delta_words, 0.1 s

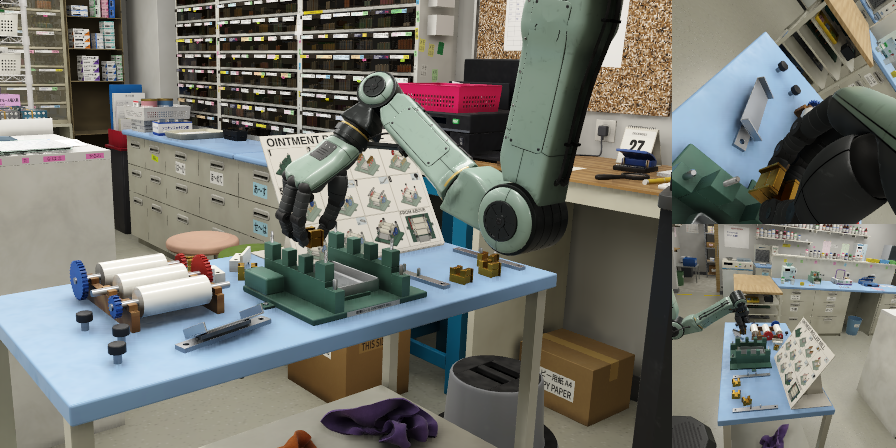R -40 284 1181, -14 98 17, -80 -1 -61, 22, tips 20 34 148, 31 75 150, 8 75 150, -13 52 68. Base. Camera 420, 0 22 98, 100 -2 0

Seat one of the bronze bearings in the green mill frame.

R right 8 down 17 away 5 ccw 1 tipright 1 close 15t500514496i499494498m500492497r500500500
